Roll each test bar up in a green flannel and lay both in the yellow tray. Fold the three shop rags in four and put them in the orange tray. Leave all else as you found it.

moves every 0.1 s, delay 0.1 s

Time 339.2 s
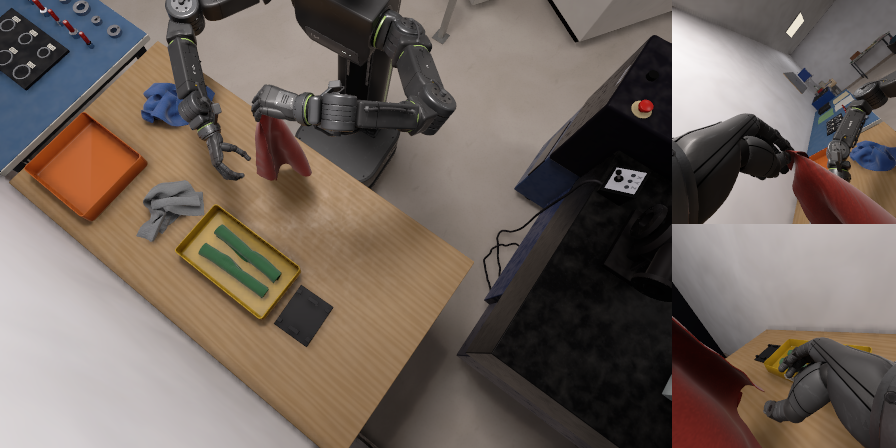C573 R439771372583550474470500404040t513513604i518565605m503566605r490566602l477568592e397746480 L463705378446582518578557475000t513455601i519450607m504466600r489461602l477460592e560723388

R521501494
R522501493
R522501493
R521501494
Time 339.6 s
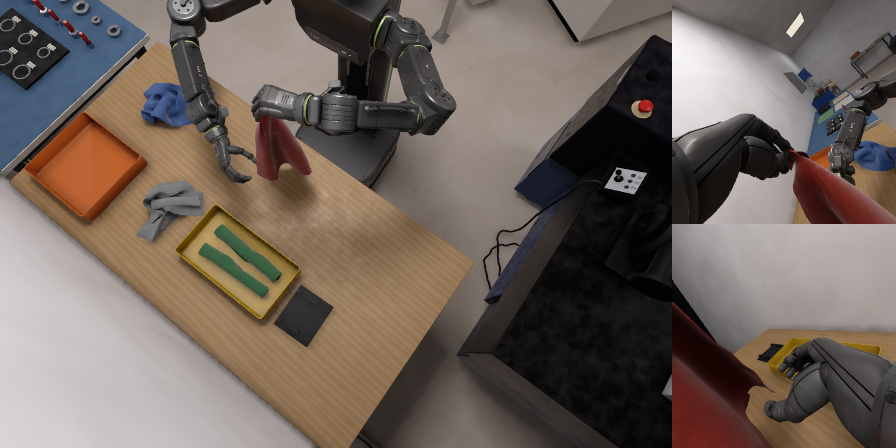C573 R445771370583550475471500404040t513513604i518565605m503566605r490566602l477568592e399744477 L463705378446582518578557475000t513455601i519450607m504466600r489461602l477460592e560723388

R515500497
hold
hold
R500499501
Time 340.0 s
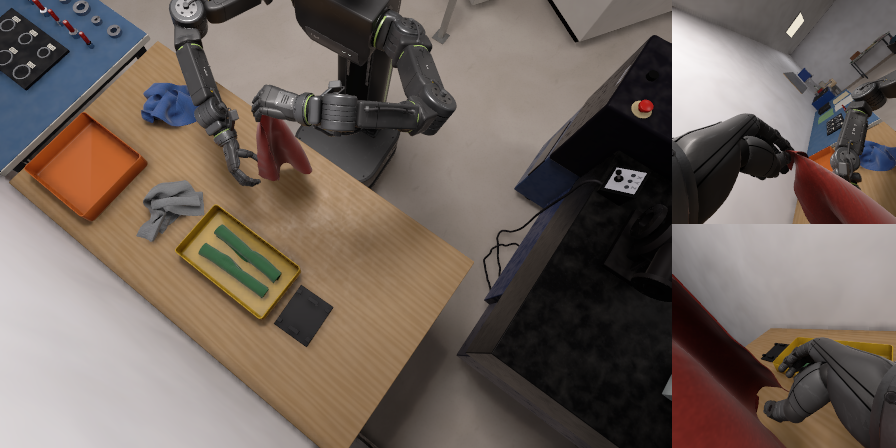C573 R450772368583550475470500404040t513513604i518565605m503566605r490566602l477568592e401743474 L463705378446582518578557475000t513455601i519450607m504466600r489461602l477460592e560723388

R500499501
hold
hold
hold
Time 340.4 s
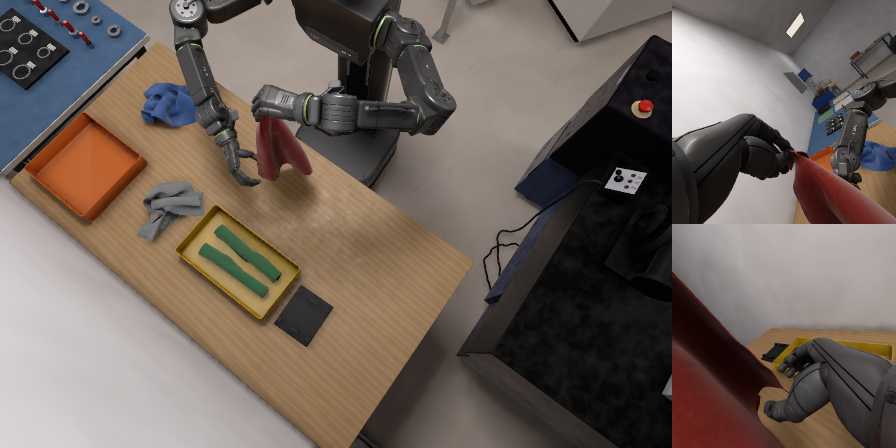C573 R450772368583550475470500404040t513513604i518565605m503566605r490566602l477568592e401743474 L463705378446582518578557475000t513455601i519450607m504466600r489461602l477460592e560723388

R500498502
hold
hold
hold
Rt500503500i500497500m500498500r500497500l500498500
